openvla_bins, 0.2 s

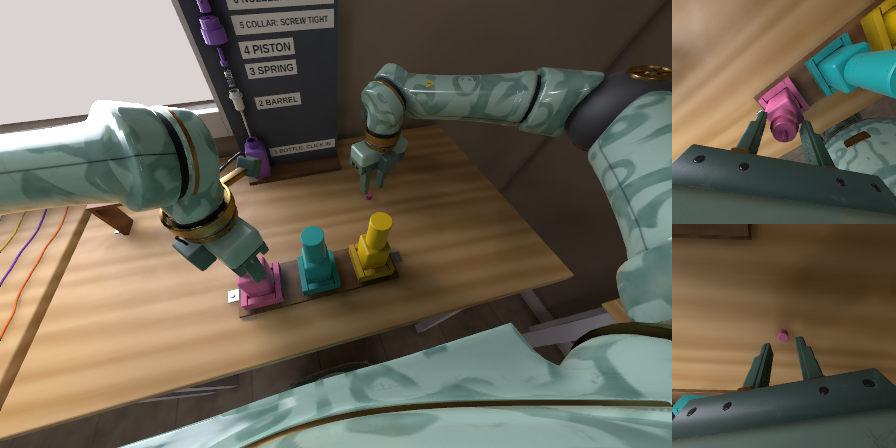R 88 -94 548, 0 58 82, 88 -39 28, 33. L -143 64 355, 1 56 83, 81 48 -33, 47. Base. Camera 445, 0 -57 -82

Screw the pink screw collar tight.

128 128 128 128 128 128 76 128 127 127 127 79 56 108 128 128 128
